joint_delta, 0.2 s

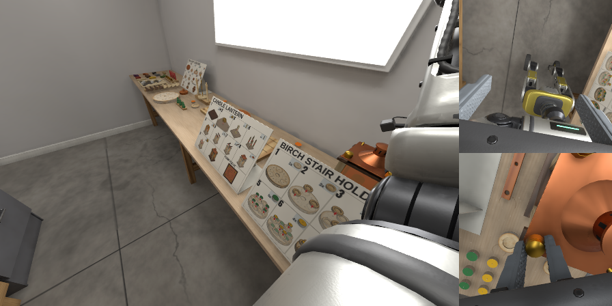R joints 154 34 95 106 34 44 -148, 84 -603 1045, 0 1 -100, 59 -81 -1, 25. L joints 157 31 -107 83 146 -115 57, 305 152 1414, 0 0 -100, 0 -100 0, 110. Torso joints 488. Base. Head -35 40. Camera 109 -49 1371, 63 -44 -64, -57 -82 0

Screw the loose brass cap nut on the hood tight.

R437496492500584535706476
